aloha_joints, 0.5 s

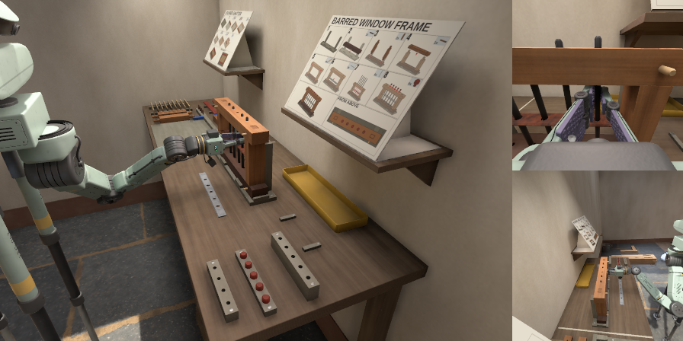R joints -82 47 79 136 -8 -53 -42, 793 91 198, 100 1 -2, 1 -100 0, 9. Torso joints 607. Base. Camera 444 -871 622, 33 81 -48, 93 -38 0
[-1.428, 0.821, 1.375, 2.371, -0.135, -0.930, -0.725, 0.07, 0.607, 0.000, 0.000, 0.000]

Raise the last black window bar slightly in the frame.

[-1.438, 0.814, 1.386, 2.374, -0.136, -0.931, -0.719, 0.18, 0.607, 0.000, 0.000, 0.000]
